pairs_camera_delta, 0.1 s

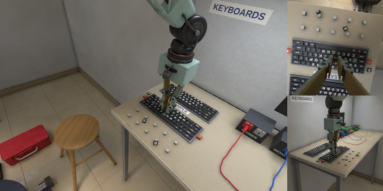R 107 49 665, -8 76 65, -69 -51 52, 15. Base. Camera 495, 8 -76 -65

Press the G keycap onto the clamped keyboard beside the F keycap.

position x=+0 y=+0 z=+0 rotation rx=+0.0 ry=+0.4 rz=+0.3 grip=+15 | base forward=+0 left=+0 turn_left=+0.0
